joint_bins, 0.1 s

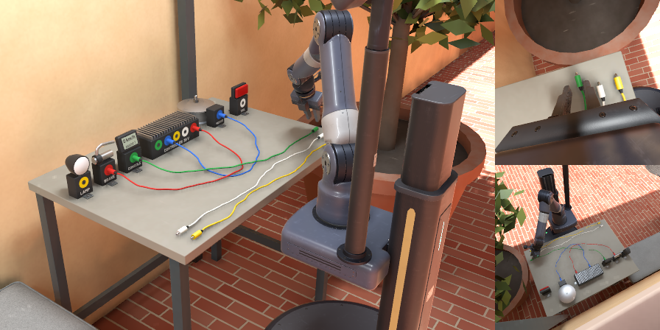R joints 41 33 91 -33 41 71, 391 -392 66, 0 -48 -88, -100 -1 0, 26. Torso joints 396. Base. Camera -562 1315 886, 52 -72 -46, -81 -59 1

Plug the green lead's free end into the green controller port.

130 134 129 125 120 127 59 128 128 128 128
